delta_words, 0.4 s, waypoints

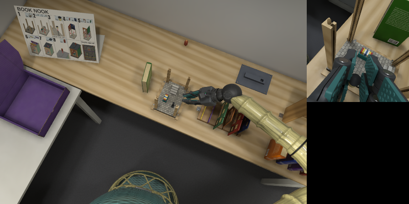R 173 1163 372, -72 69 12, 15 -1 99, 16. Base. Camera 1332, 0 96 29, 100 0 0

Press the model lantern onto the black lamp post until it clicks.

R left 65 down 30 away 4 tipleft 1 close 16 B500500499
